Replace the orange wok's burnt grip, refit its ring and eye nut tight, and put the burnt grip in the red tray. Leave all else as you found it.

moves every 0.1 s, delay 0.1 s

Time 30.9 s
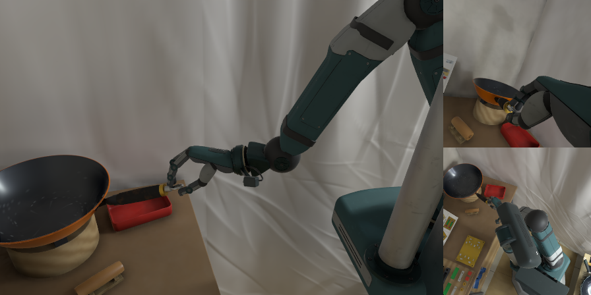C532 R478616398436576488427445541014t515533624i524561625m506562625e577518389

R499499494553482494500t500504499i500498500m500498500
R500501494555481494500t501507498i499496499m500497499
R500503493555481494500t500508498
R501505493555481494500t500507498i499495499m500497499
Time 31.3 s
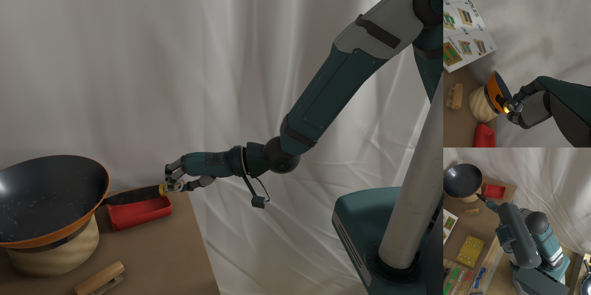C532 R477616398440573532420445475009t516536623i524560625m506559624e579517387

R501506494555481494500
R501507496556481493500t501505499
R502507497556481493500t501504499i500496499m500499500
R502508499555481493500t501503499i500497499m500500501
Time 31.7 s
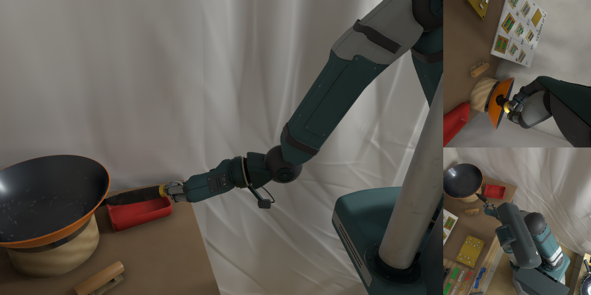C532 R478616397431538561432495426008t515536623i523559625m506558624e577518385

R502508501555481494500t500502499i500498499m500501500
R502507503555481494500t500501500m500501500
R503507505554482494500t500500501m500502500
R503505506554482494500t500501500i500499500
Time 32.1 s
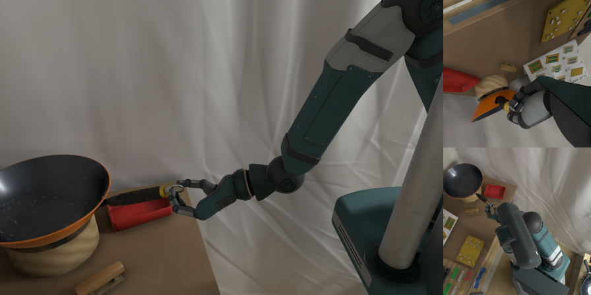C532 R478617397415496553456561434009t515535624i524559625m506559624e573520385

R502504507554482494500
R501502508550483494500m500499500
R500501506531490496500
R500501503512496499500
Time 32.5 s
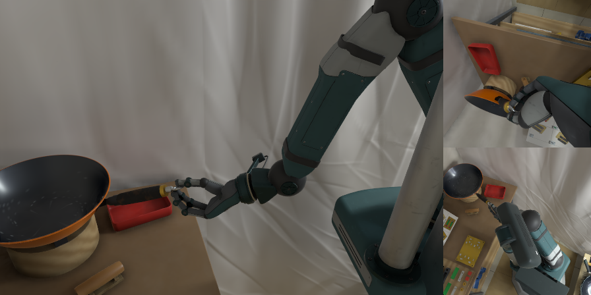C532 R478617398405476519473595485010t515535624i524559625m506559624e571522386

Rt500501500
hold
Rm500501501
hold
Rt500501500
Rt500500499i500501500m500499499
Rt500498500i500502500m500501499
Rt500496500i500505500m500504499
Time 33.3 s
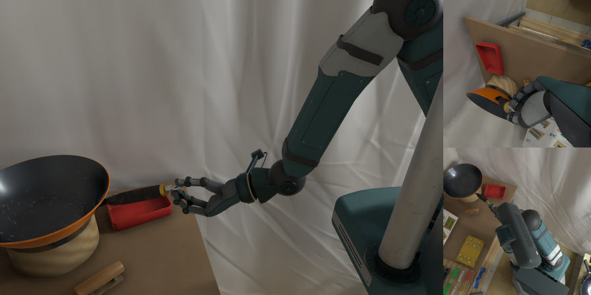C532 R478617398404475516473596489011t515533624i524559625m506559625e571522386

Rt500489500i500511500m500511500
Rt500487500i500511500m500511501
Rt500492500
Rt500497500
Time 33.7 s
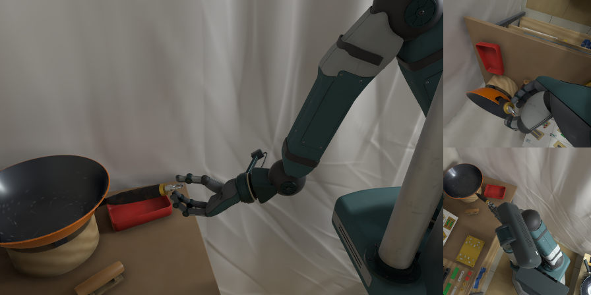C532 R478617398405475516473596489033t515522624i524570625m506570625e570522386

hold
hold
R501501499488504501500
R501500496468511504500
R500498494454516505500
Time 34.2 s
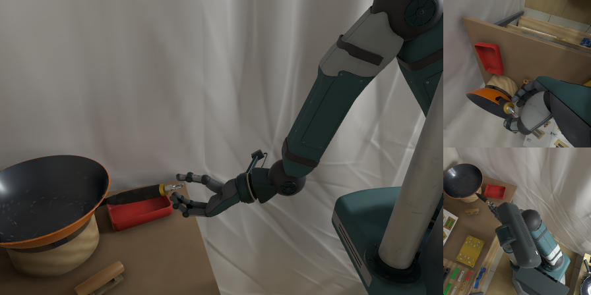C532 R478618398405476520472595483036t515521624i524572625m506572625e571522386

R499497494449517505500
R499497496448518506500
R498496497448518506500
R498495497447518506500
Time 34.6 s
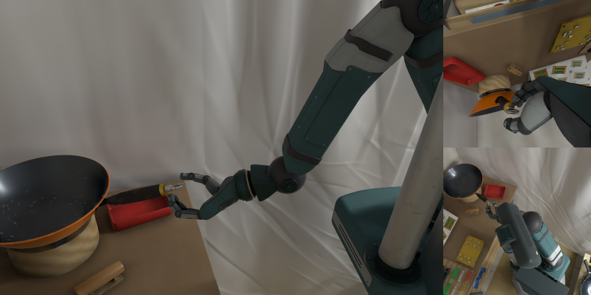C532 R479617398416496554455561434036t515521624i524572625m506572625e574520385

R498496498447518506500
R498496499447518506500
R498496501447518506500
R499496502447518506500
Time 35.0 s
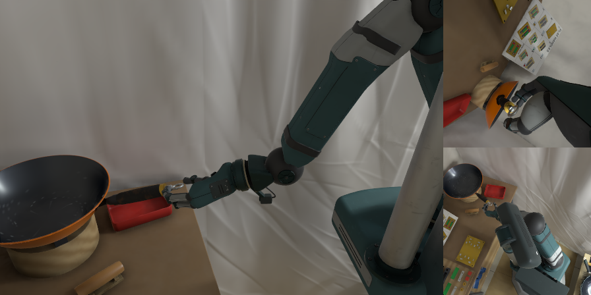C532 R478616397431537562433498426036t515521624i524572625m506572625e577518385

R499497503446518506500
R499497504446518506500
R500498506446519506500
R500500506447518506500
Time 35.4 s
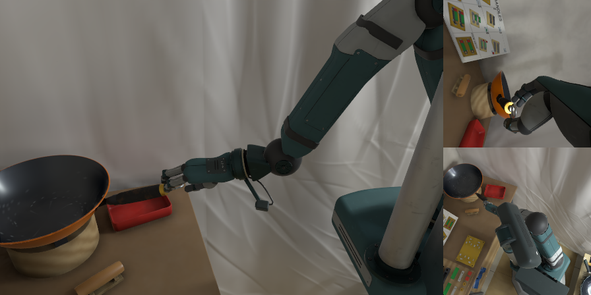C532 R478616398440572534420448470036t515521624i524572625m506572625e579517387

R500501506447518507500
R500502505459514505500
R501502503479507502500
hold
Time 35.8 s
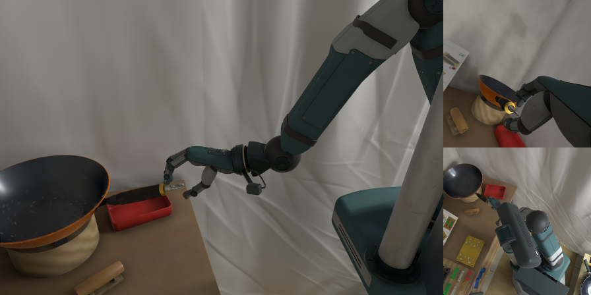C532 R478616398437578494425442532036t515521624i524572625m506572625e578518389

R500501501
hold
R500501501499501500500t500513500i500489500m500489500
R500501502496502501500
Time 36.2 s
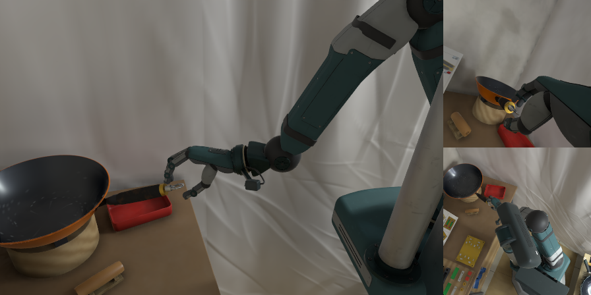C532 R478616398437577491426444536036t515521624i524572625m506572625e578518389

R500501502495502501500t500505500i500495500m500496500
Rt501504499i499499500m500498499
R500501500t500502500i500497500m500498500
Rt500503500i500498500m500497500
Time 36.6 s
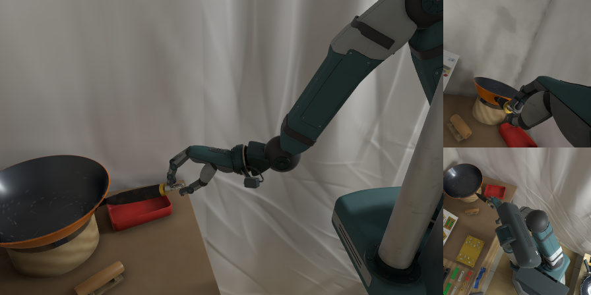C532 R478616399436576488427445541017t515531624i524563625m506563625e578518389

R500500499512496498500t500506498i500497499m500497499
R499500496533488496500t500499500i500500501m500501500
R499500494549483495500t500502500i500498500m500499500
R500500494554481494500t501505499i499497499m500497499
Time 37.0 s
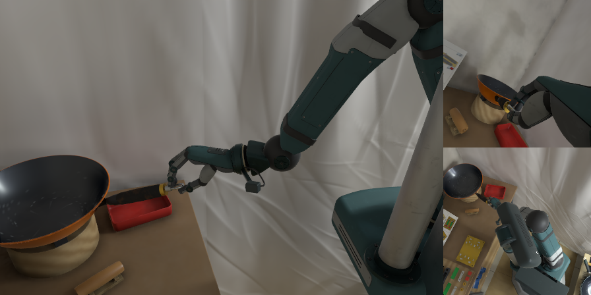C532 R478616399439579500423440523010t515535623i524561625m506560624e578518389

R500502493554481494500t501509497i499495498m500496498
R501504493554481494500t500507498i499496499m500498499
R501505494554481494500t500505498
R501506495554481493500t500504499i500497499m500500501
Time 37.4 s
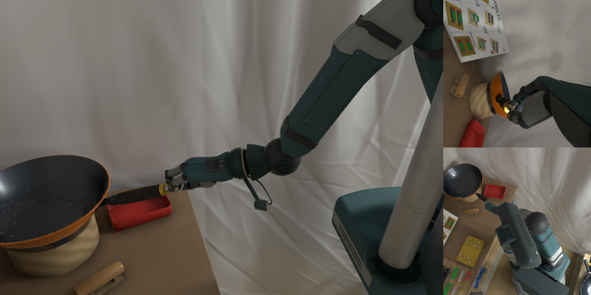C532 R478616398438565544422456456007t516536623i523560625m506557623e579517387

R502507497554481493500t500502500i500498500m500501501
R502508499554481493500t500501500i500499500
R502508501554482494500
R502507502553482494500t500502499i500498499
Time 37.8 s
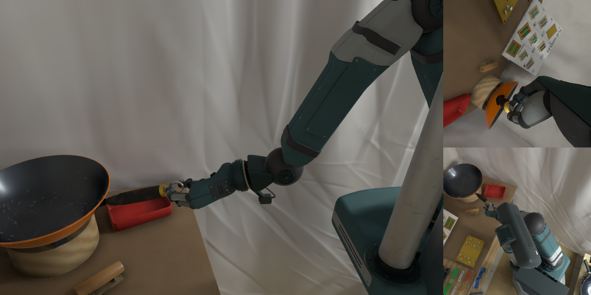C532 R478616397427526563438515423009t515535624i523559626m506558624e576519385

R502507503553482494500t500502500i500499500
R503506505553482494500t500501500
R502504506553482494500
R501503508553482494500
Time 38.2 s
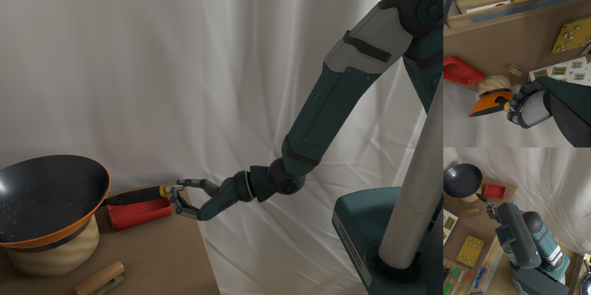C532 R478617397412488546461574445009t515535624i524559626m506558624e572521385

R501502507541486495500t500501500m500501501
R501501504520494498500
R500501502t500501500
hold
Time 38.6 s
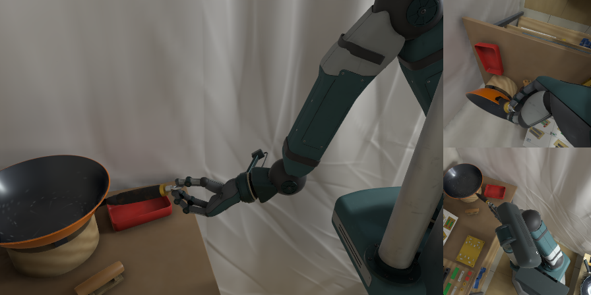C532 R478617398404476517474596488010t515534624i523559626m506559625e571522386

R500501501500500500500
Ri500500499
Rt500501500
Ri501500500
Rt500500499i500500501
Rt500498500i500502501m500502500
Rt500495500i500504500m500505500
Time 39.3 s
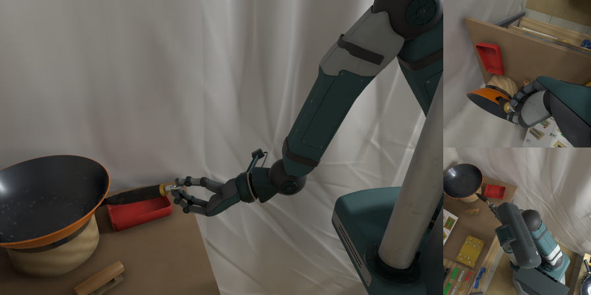C532 R478617398404476517473596489011t515533625i524560626m506559625e571522387

Rt500489500i500510500m500511500
Rt500488500i500511500m500511500
Rt500493500
hold
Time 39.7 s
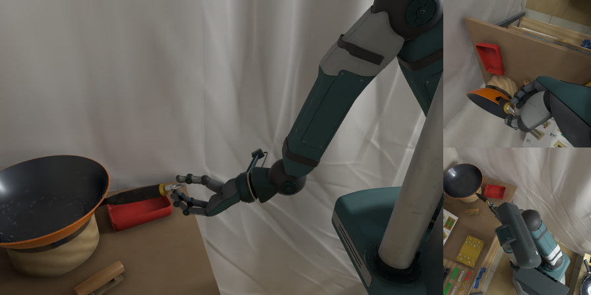C532 R478617398404475517473596489030t515524625i524569626m506569625e571522387

hold
hold
R500501499488504501500
R500500496468511504500
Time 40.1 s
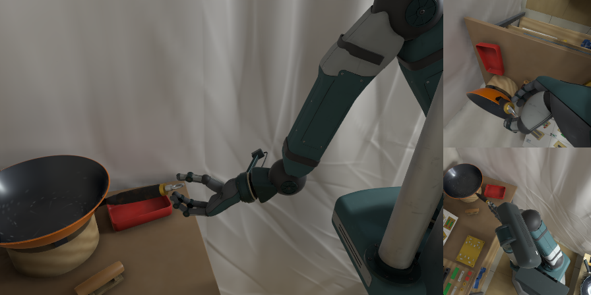C532 R478617398405476518473596487036t515521625i524572626m507572625e571522387

R500498494454516506500
R499497494449518506500
R499496495447518506500
R498496496447518506500
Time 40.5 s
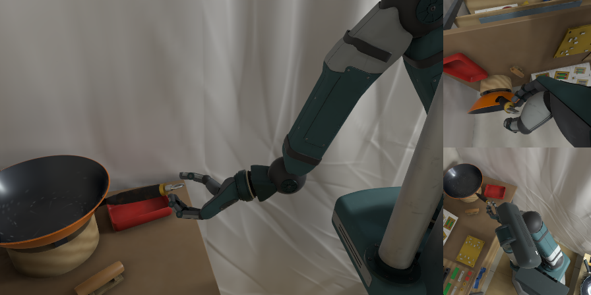C532 R478617398414492551458567439036t515521625i524572626m506572625e573520385

R498495497447518506500
R498496499447518506500
R499496500446518506500
R499496501446518506500
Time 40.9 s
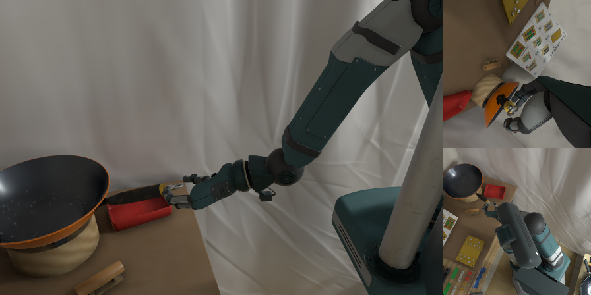C532 R478616398429533563435505424036t515521625i524572626m506572625e577518385

R499496502446518506500
R499497504446518506500
R499498505446519506500
R499498506446519506500
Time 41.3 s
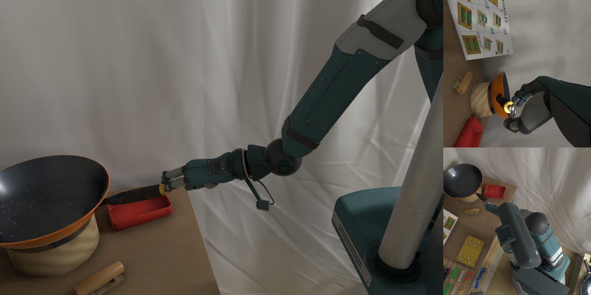C532 R478616398440570538420451464036t515521625i524572626m506572625e579517387

R499499506446519507500
R500501506446519507500
R501503504458514505500
R501502503479507502500
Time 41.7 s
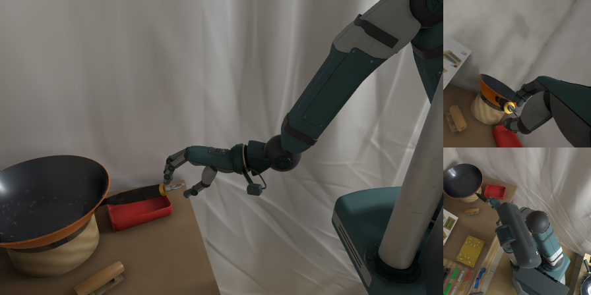C532 R478616398438578495425442531036t515521625i524572626m506572625e579518389

R500501502495502501500
R500500501
hold
R500501500499500500500t500513500i500488500m500488500
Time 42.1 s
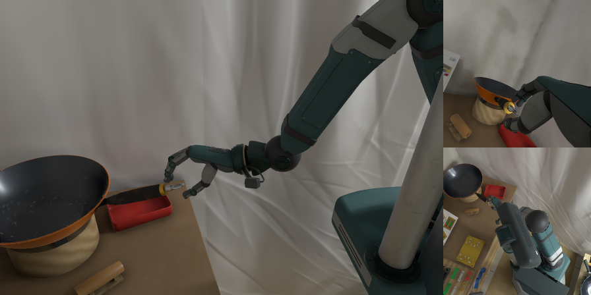C532 R478615399436576489427444540036t515521625i524572626m506572625e578518389

R500501501497501500500t501505499i500497499m500498499
R500501501497501500500t500505500i500495500m500497500
R500501501498501500500t500504500i500495500m500495500
Rt500503500i500495500m500496500
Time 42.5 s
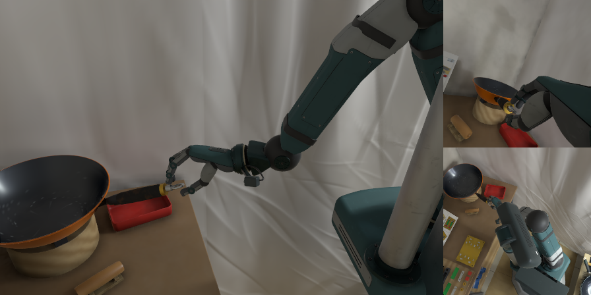C532 R478615399436576487427446542024t515528624i524566626m507567625e578518389

Rt500505500i500495500m500495500
R500500499512496499500t500503499i500497499m500499499
R499499496533488496500t501507498i499495499m500497499
R499499494549483494500t500501500i500498500m500499500
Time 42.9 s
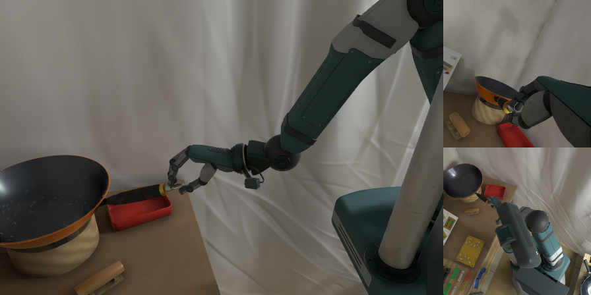C532 R478615399438578494425442532012t515533624i524560625m507562625e578518389

R499500494554481494500t500504499i499497499m500498500
R500502493554481494500t500508498i499495499m500497499
R501504493554481494500t500508498i499496499
R501505494555481494500t500506498i500498499
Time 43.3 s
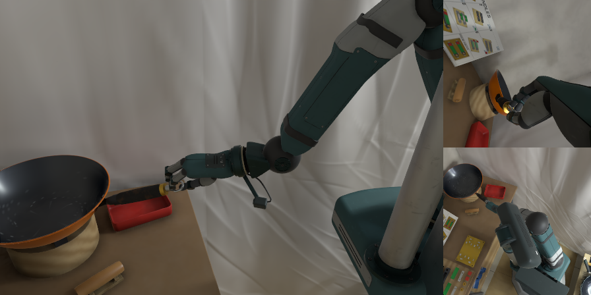C532 R478615398440570538421451465009t516534624i523557625m507559624e579517387

R501506495555481493500t500504499i500498499m500500501
R501507497554481493500t500502500i500499500m500501501
R502508498554481493500t500501500m500502501
R502508500554481494500i501500500
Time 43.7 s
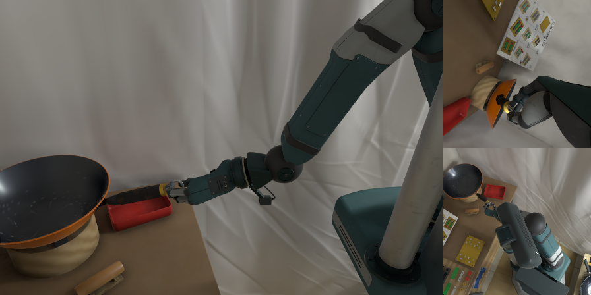C532 R478616397429532563435505424009t515534624i524558625m507559625e577518385

R502508502554481494500t500501500
R502507504554482494500i500501500m500501500
R503506505553482494500
R502504506553482494500t500501499
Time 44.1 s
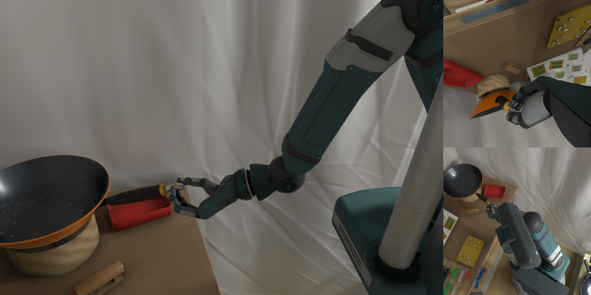C532 R478617397414492550458568440011t515533625i524558625m507560625e574520385

R501503507553482494500
R501502507541486495500
R501501505520493497500i500499500
Rt500504500i500498500m500499500
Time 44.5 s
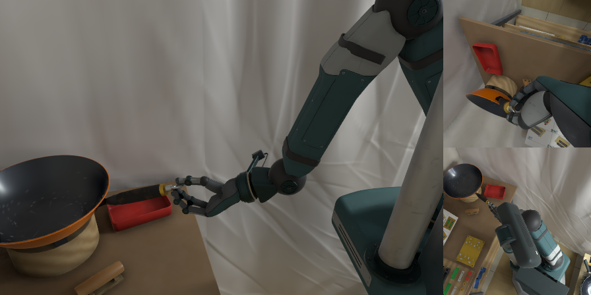C532 R478617398405476518473596487012t515533624i524559625m507560625e571521386

Rt500505499i500497499
R500501501
Rt500503499m500499500
Rt500501500
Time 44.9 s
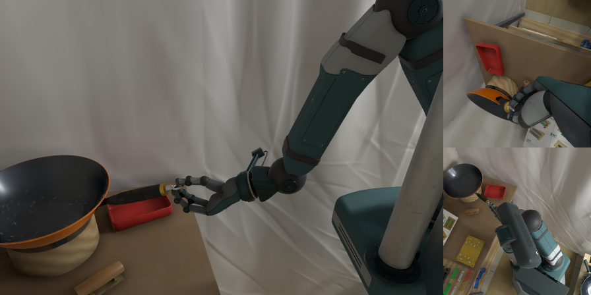C532 R478617398404476517474596488008t515535624i524558625m507560625e571521387

Ri500499500
hold
Rt500500499i500501500m500502500
Rt500497500i500504500m500504500
Rt500495500i500506500m500506500
Rt500487500i500513500m500511500
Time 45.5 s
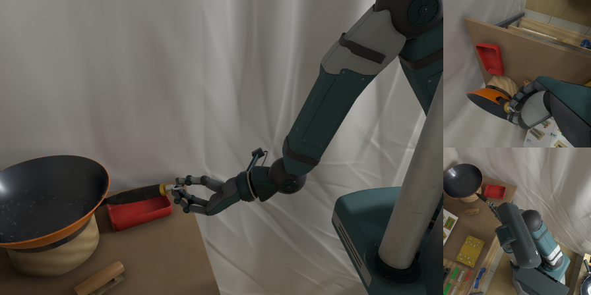C532 R478617398404476517474596488013t515533624i524560625m507562625e571521387

Rt500490500
hold
hold
hold
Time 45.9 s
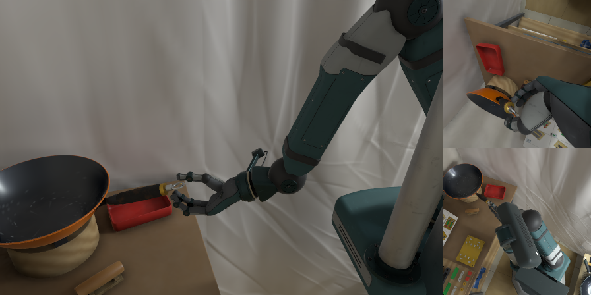C532 R478617398404476517474596488034t515522624i524572625m507571625e571521387

R500501500497501501500
R500500497480507503500
R500499494461513505500
R499498494451517505500
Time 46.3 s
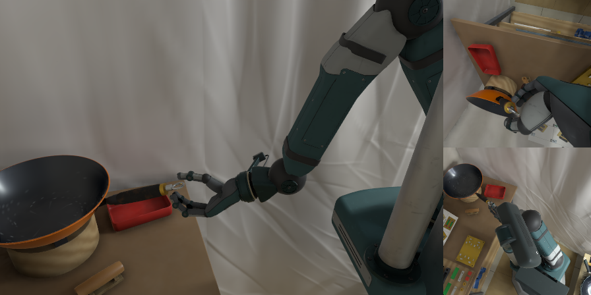C532 R478617398407478528470591471035t515522624i524572625m507572625e571521386

R499497495449518505500
R498496496448518506500
R498496497448518506500
R498496498448518506500
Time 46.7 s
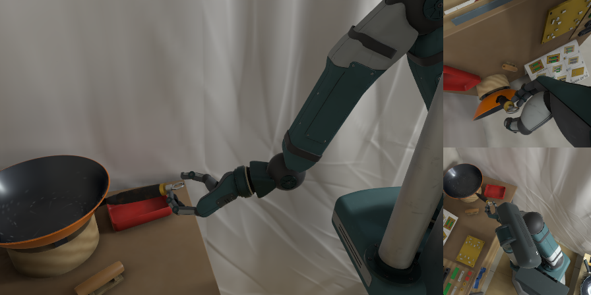C532 R478616398420505559450547427035t515522624i524572625m507572625e575519385

R498495499448518506500
R499495500448518506500
R499496501448518506500
R499497502448518506500
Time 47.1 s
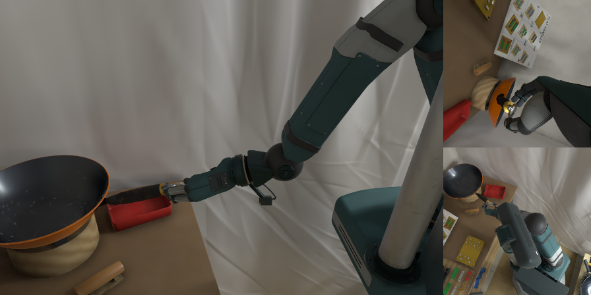C532 R478615398434547559428485432035t515522624i524572625m507572625e578518385

R499497504447518506500
R499498505447519507500
R499499505448518507500
R500500506448518506500
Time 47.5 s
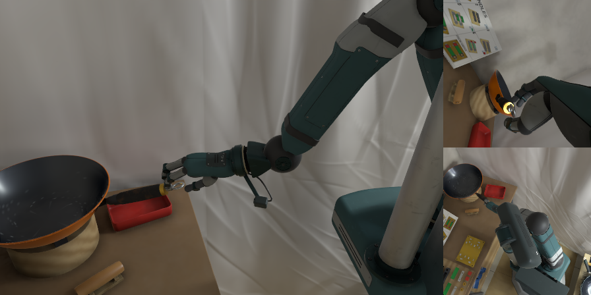C532 R478615398440576526420443484035t515522624i524572625m507572625e580517387

R500501506451517506500
R501502504469511504500
R500502502488504501500
hold
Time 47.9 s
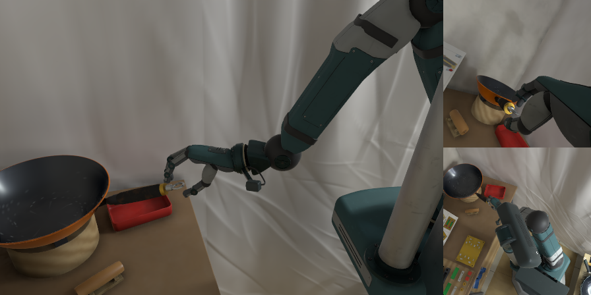C532 R478615399438578493425443533035t515522624i524572625m507572625e579517389

hold
R500502501504499500500t500505500i500494500m500495500
R500503501506498500500t500511500i500488500m500489500
R499502501505499500500t500506500i500494500m500495500
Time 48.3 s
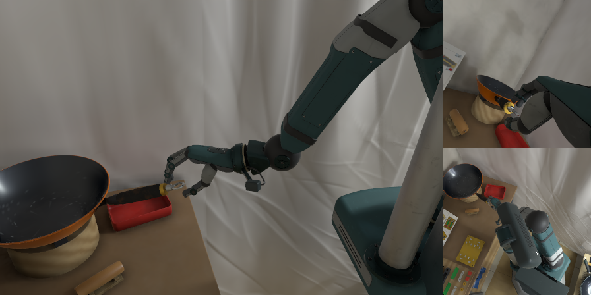C532 R478616399438578495425442531030t515524624i524569625m507569625e579518389

Rt501504499i499499499
R500501500t500502500i500497500m500496500
R501501499503499499500m500496500
R500501497521493497500m500496500
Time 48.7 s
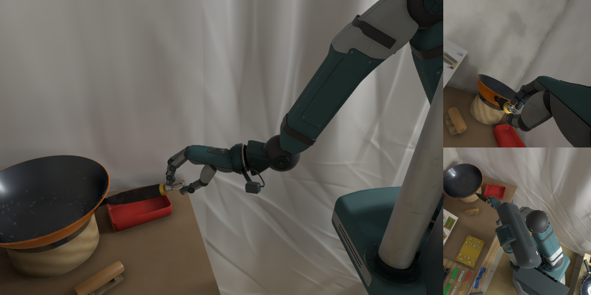C532 R478616399438578497424441528017t515531624i524563625m507563625e578518389

R500500495540486495500t500499500i499500500m499500500
R500501494550483494500t500503499i499498499m500498499
R500503494552482494500t501507499i499496499m500496499
R500504494552482494500t501509498i499494499
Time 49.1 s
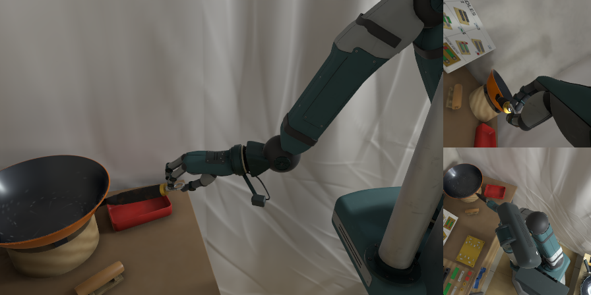C532 R478616399440574530420445478014t515532624i523561625m506560625e579517388

R501505494552482494500m500497499
R502506495552482494500t500506498i499494498m500497499
R502507497551482494500t500505499i500495498
R502507498551482493500t500503499m500498499
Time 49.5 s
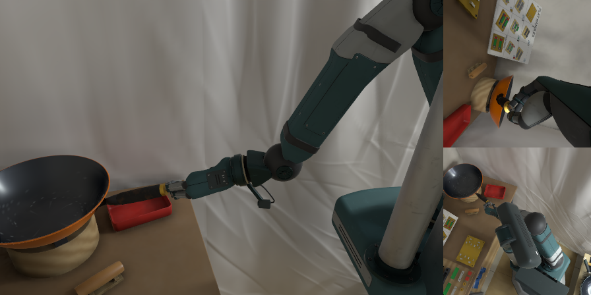C532 R478616398433543560430489430008t515535623i523559625m506557624e578518386

R503507500551482493500i500497499m500499500
R503507502551483494500t500503499
R502506504551483494500t500502500i500499500m499500500
R502506505551483494500
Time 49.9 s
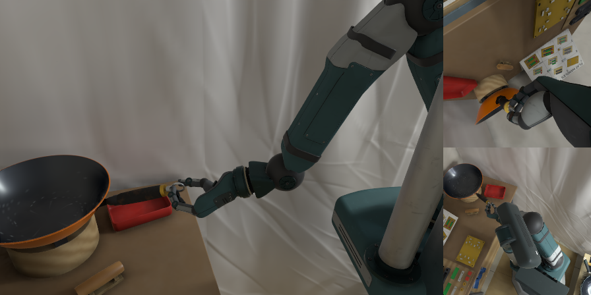C532 R478617397418503558451550429008t515535623i524558625m506557624e575520385

R502505506550483494500
R502504507550483494500m501500501
R501502507547484495500t500501500
R501501505530490497500m501501501
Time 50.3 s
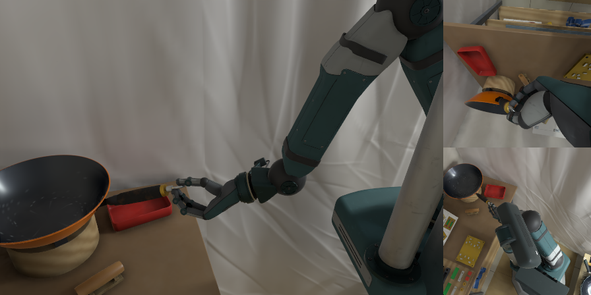C532 R478618398406478527471592474009t515534624i524558625m506557625e571521386

R500501503t499500500i500499500m500501500
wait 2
Ri499500500
R500501501500500500500t500501500
Ri500501500
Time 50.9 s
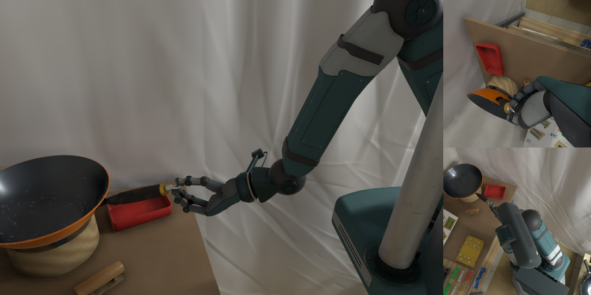C532 R478617399405476517474596489011t515532625i523559625m506558625e571522387

Rt500501500i501500500
Rt500498500i501502500m500502500
Rt500496500i500504500m500505500
Rt500489500i500511500m500512500
Ri500511500m500512500
hold
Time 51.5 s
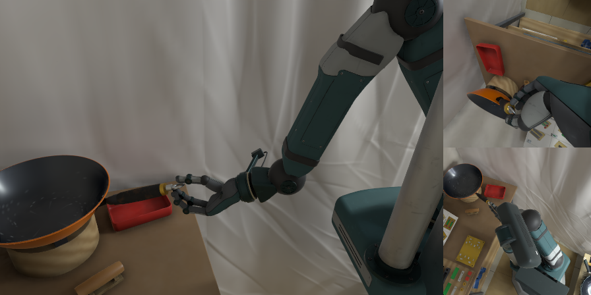C532 R478617399405476517474596489025t515525625i524566625m506566625e571522387

Ri500504500
hold
Rt501500500
R501500498489504501500
R501499495469511504500
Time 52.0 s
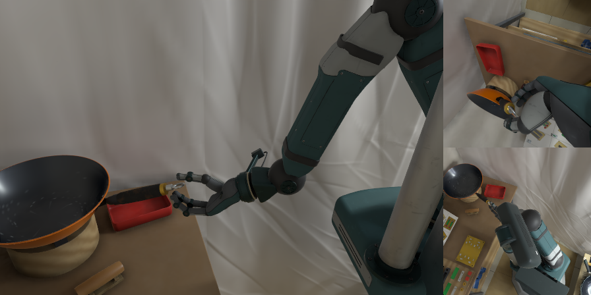C532 R478617399405476517474596489036t515521625i524572625m506572625e571522387

R501497493454516505500
R499497493448518506500
R499497495448518506500
R498496497448518506500
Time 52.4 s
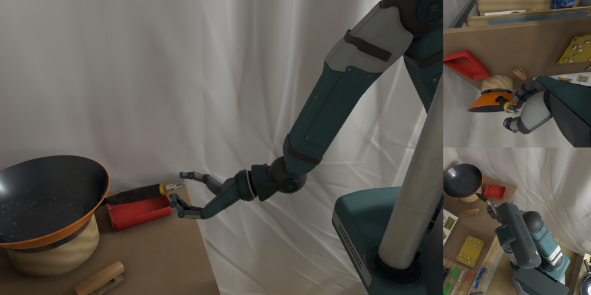C532 R479617398412489547461573444035t515521625i524572625m506572625e573520385

R498495497447518506500
R498495498447518506500
R498496500447518506500
R499496501447519506500
